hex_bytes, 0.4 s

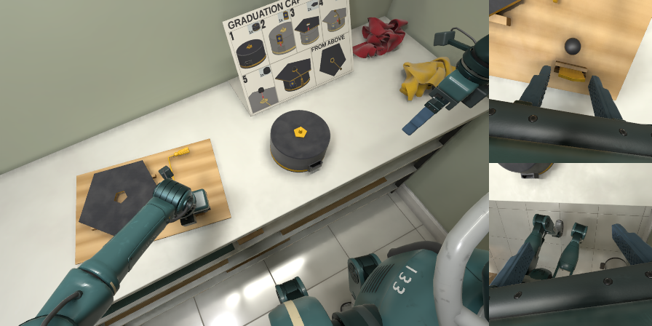R 351 503 367, -25 97 -6, 75 23 62, 110. L -193 707 235, -6 98 18, 96 1 28, 54. Base. Camera 754, -6 88 47, 100 7 0

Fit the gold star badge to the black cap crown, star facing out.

8008008008008008000008017FF8097F0806812CC0800800800
